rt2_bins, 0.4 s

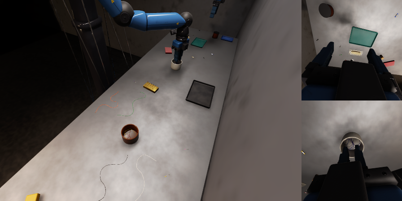R 446 144 920, 1 0 -100, -37 -93 -1, 19. L 517 655 1061, 0 0 -100, 0 -100 0, 94. Base. Camera 648 -639 1399, -29 60 -75, 88 47 4

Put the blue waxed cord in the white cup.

0 128 128 190 129 129 128 95 128 128 128 128 128 128 0 128 128 128
